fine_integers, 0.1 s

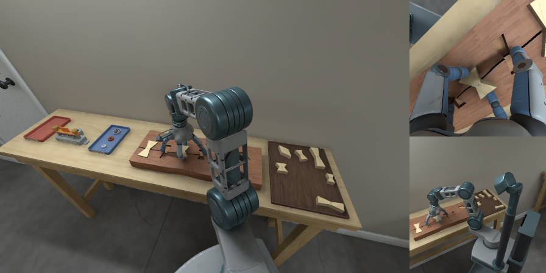R 568 59 64, 3 -1 -100, 92 -39 3, 62, tips 0 -39 157, 97 0 156, 0 41 157, -98 0 156. Base. Camera 19 137 648, 70 -23 -67, -31 -95 0
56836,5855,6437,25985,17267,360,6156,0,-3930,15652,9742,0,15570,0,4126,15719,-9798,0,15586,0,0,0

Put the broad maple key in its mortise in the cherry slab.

56838,5805,6449,25977,17271,362,4731,0,-3441,15553,9704,0,15587,0,3211,15510,-9800,0,15591,-1,0,-2
